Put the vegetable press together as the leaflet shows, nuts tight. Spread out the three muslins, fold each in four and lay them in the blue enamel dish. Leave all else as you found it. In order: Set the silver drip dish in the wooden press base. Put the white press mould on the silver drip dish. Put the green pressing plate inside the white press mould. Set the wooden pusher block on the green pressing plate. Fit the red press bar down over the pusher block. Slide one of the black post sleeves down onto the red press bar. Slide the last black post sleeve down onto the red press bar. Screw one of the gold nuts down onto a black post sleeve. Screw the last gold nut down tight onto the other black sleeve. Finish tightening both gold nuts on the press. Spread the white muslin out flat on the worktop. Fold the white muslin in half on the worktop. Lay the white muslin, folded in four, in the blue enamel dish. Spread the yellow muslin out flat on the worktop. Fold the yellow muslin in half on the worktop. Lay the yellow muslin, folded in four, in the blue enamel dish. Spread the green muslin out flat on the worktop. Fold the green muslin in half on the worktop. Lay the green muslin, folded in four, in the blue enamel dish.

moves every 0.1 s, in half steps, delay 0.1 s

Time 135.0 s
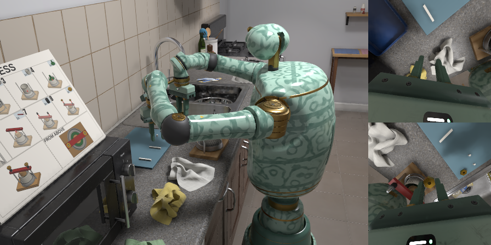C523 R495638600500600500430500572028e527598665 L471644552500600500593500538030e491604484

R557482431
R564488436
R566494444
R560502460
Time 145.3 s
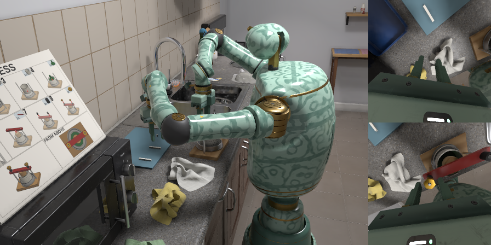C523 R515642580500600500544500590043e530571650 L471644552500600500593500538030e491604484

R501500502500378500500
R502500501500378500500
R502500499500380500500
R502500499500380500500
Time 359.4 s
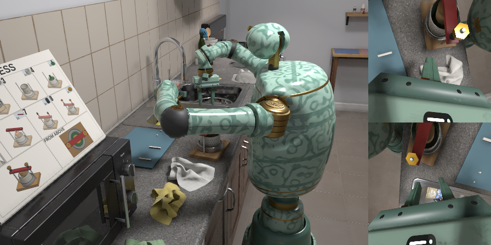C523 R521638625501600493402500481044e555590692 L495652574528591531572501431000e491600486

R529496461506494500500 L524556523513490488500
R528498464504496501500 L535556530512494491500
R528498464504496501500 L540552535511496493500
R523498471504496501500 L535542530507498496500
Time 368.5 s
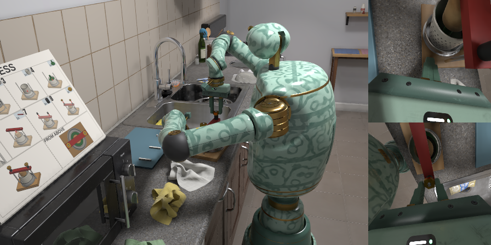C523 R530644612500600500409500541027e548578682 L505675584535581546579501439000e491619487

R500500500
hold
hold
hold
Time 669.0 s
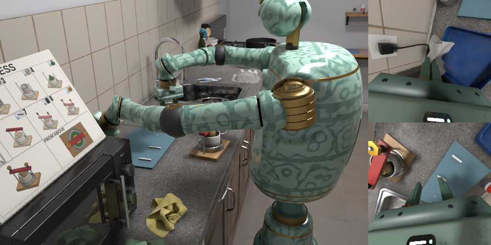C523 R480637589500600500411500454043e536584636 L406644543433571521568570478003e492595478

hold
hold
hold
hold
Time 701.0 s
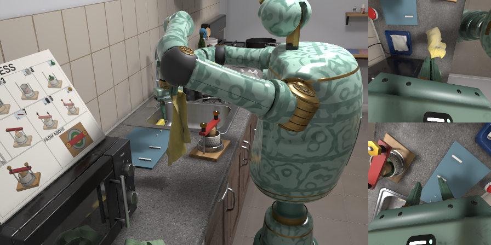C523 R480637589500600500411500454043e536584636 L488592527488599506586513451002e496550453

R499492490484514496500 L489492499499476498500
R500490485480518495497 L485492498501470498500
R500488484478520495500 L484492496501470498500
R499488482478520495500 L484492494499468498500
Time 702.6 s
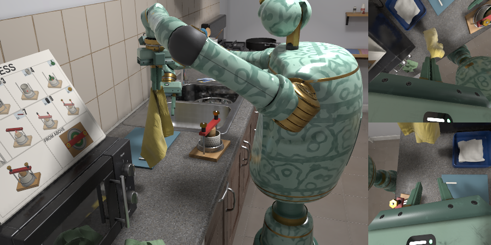C523 R477628571493580440400498509040e543591641 L474587525495600498593505537002e501539458

R495486464475518507500 L482494496502468499500
R496486462477518506500 L484494496502468499500
R496486460477518506500 L484494496502468499500
R495486458475518507500 L482494496502468499500
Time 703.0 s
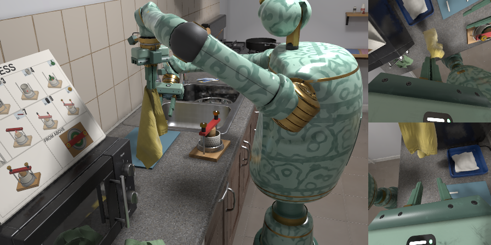C523 R476625563481568429403496523037e546596643 L470586524497600498582504558002e502538459

R495486456475520507500e511518503 L483496498502468499500
R495486456475520507500e509516502 L485496498502470499500
R496484453475518507500 L482494496502468499500
R497484455477518506500 L482494496501468498500
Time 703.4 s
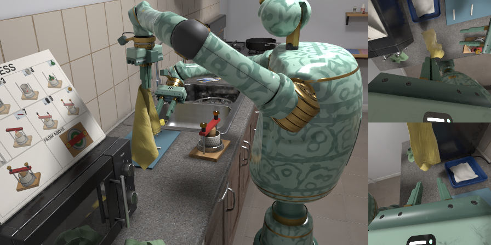C523 R475622554467553422407498538037e548600643 L467585524498600499566502575002e503536461

R497488464481514505500 L482496496501468498500e496506509
R497492474486510504500 L482496496502470499500e491512504
R498496486492506502500 L487496497502476499500e490512503
R500496494 L491496498500482500500e495508503
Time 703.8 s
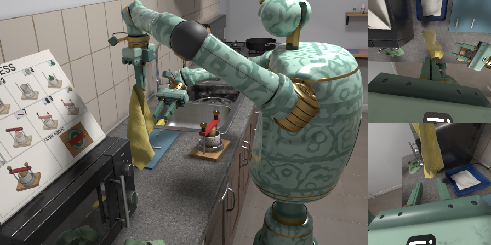C523 R474620546458541419411501546037e549604642 L462584523500600500546500589002e502538463

L496500499500490500500
hold
hold
L501498498
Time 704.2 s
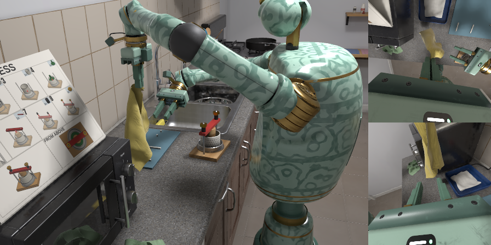C523 R474620546458541419412501547037e549604642 L461584523500600500542500591002e502539464

hold
hold
hold
hold
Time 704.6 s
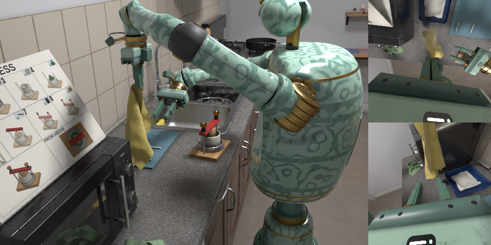C523 R474620546458541419411501547037e549604642 L462584523500600500542500591002e502538463

hold
R502500499
hold
hold
hold
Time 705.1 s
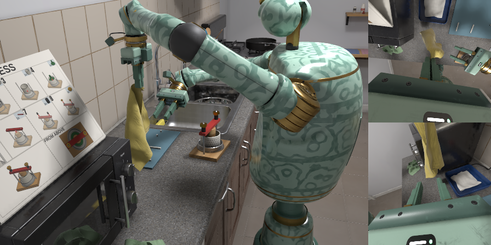C523 R474620546458541419412501547037e549604642 L462584523500600500542500591002e502538463

hold
hold
hold
hold
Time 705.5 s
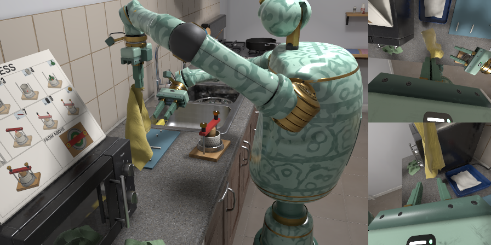C523 R474620546458541419411501547037e549604642 L462584523500600500542500591002e502538463

hold
hold
hold
hold
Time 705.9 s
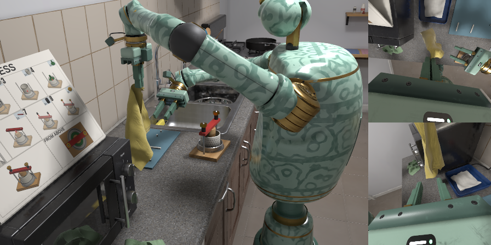C523 R474620546458541419412501547037e549604642 L462584523500600500542500591002e502538463

hold
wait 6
R495502495
R489504488499498502497
R483508482497498503500
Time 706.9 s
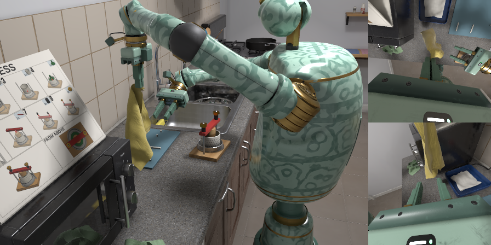C523 R473620546458541419411500546037e547605641 L462584523500600500542501591002e502538463

R477510477497498503500
R477510475497496503500
R478510473497496503497
R480512472497498503500
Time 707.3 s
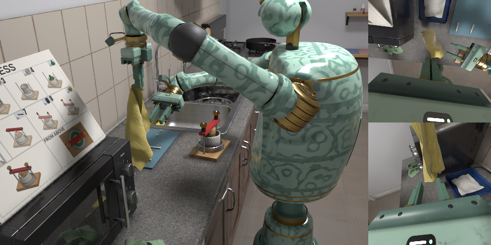C523 R469622541459538417410500544034e544608637 L462584523500600500542501591002e502538463

R482512470497500503497
R484512469
R486512471498500501500
R491510473498500501500
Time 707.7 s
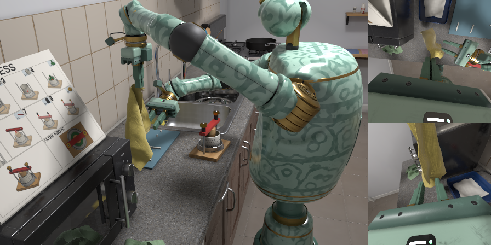C523 R464625534459535416410499543028e539612630 L462584523500600500542501591002e502538463

R493506481
R497504490
hold
hold
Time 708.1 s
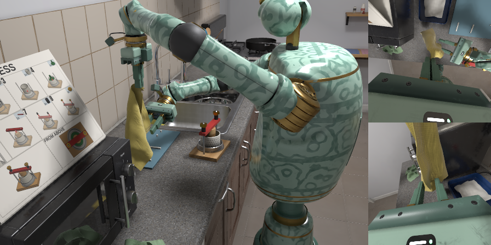C523 R463626531459535415410500543028e538613628 L462584523500600500542500591002e502538463

R502498501498500501487
hold
hold
hold
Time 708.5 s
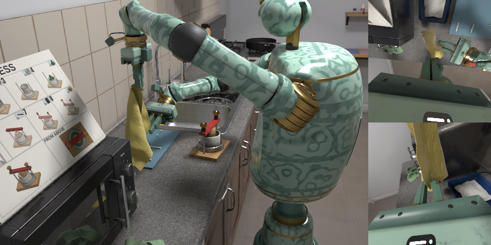C523 R463626531459534415410500543015e538613628 L462584523500600500542500591002e502538463

R500500500500500500493
hold
hold
R502498499500500500495
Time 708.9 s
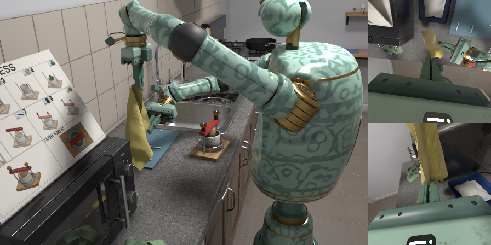C523 R463627531459534415410500543005e538613628 L462584523500600500542500591002e502538463

hold
hold
hold
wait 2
R503498510506502498500 L500504500500506500500
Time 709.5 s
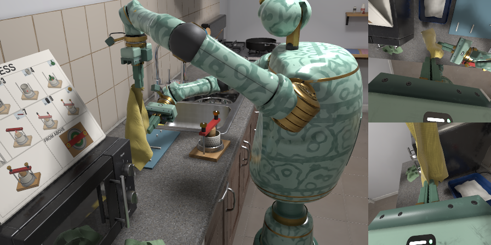C523 R463626531459534415410500543002e538613628 L462584523500600500542500591002e502538463

R506494521512502497500 L500508500498514501500
R509492533517504494500 L499514502498522501500
R513490540519504493500 L499520502499528502500
R513490542523504492500 L497522503499532502500
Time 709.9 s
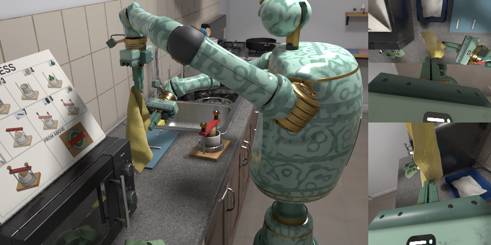C523 R464625536458543420411499545002e538608631 L461586523499600499552501585002e501540463

R513490540523504492500 L497522503497532503500
R512490538522506490500 L497522503496532501500
R512490538522506490500 L497522503498532501500
R512490536523504492500 L497522503499532502500
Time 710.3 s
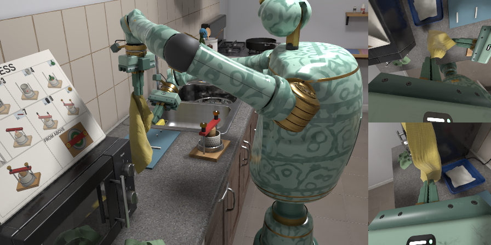C523 R467624545459558429413497548002e539599636 L460591524498600497571504570002e498544463

R511492532523504492500e498454509 L497524503499532502500
R510492530523504492500 L495524503497532505500
R510490530525504491500 L493524506497532505500
R511490528523504494500 L493524506498532507500
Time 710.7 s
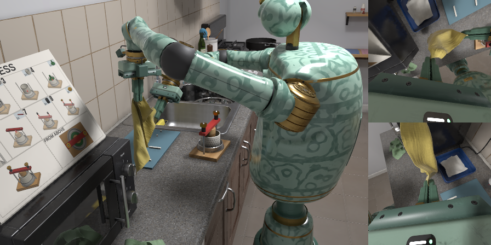C523 R469622552460571442414493550002e539590638 L459596524494600497586507551002e496549463

R511490526523504494500 L493524506498532507500
R509490527523504494500 L493524506498532507500
R509490525523504492500 L492524508498532507500
R510492522523506492500 L492526508498530507500
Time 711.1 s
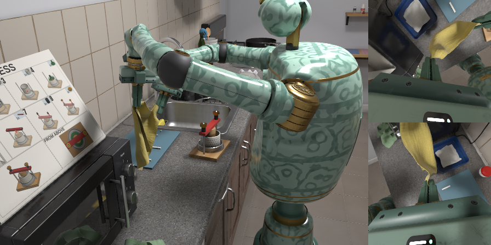C523 R471620559463583458415488551002e538581638 L457602526488599497596512526002e493556462

R510492522525506493500 L492526510498532507500
R507490521525504493500 L492522508500532506500
R507490519523504494500 L494524508500532506500
R505492519523504494500 L493524506500530506500
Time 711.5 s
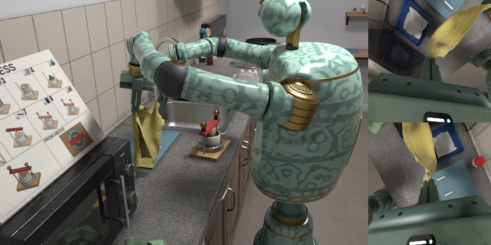C523 R472618563465590472416483552002e537575636 L455607528484599499598516506002e492560462

R505492519524504496500 L491522506500530508500
R505490519526502495500 L492522508503532510500
R505490517523502494500 L494522508503532510500
R504492515523504494500 L494522508502532508500
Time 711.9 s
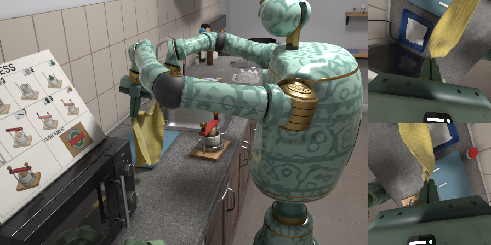C523 R473617567468594490416477550002e534568632 L453612530478597505596522483002e490567460

R504492515524504496500 L493522506502530508500
R504490515526504495500 L493520506502530508500
R504490514524504496500 L494518508502530508500
R501492510520502497500 L495516505502526508500
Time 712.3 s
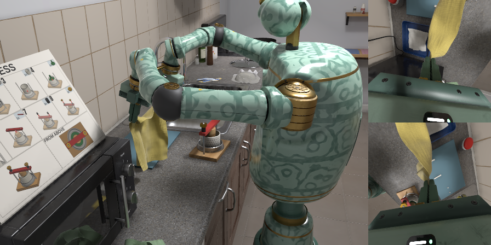C523 R474615571472596507417472548002e532562627 L452617531475596511588528463002e489573458

R500494508514502496500 L497512503502518506500
R501496504508502498500 L499506502
hold
R502500499
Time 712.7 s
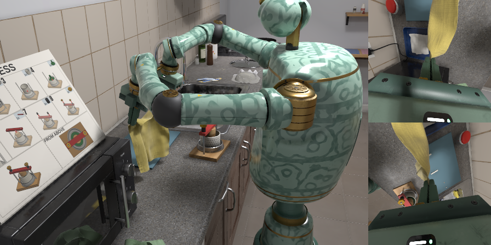C523 R474614572474595516417469547002e530558623 L451619532473595515583531453002e489577456

L502498499500502500500
hold
hold
hold
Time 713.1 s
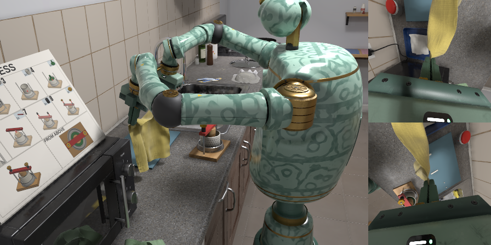C523 R474614572473595516417469547002e530558623 L451619532473595515583531453002e489577456

R502500501
R505500505
R506500507
R506498509
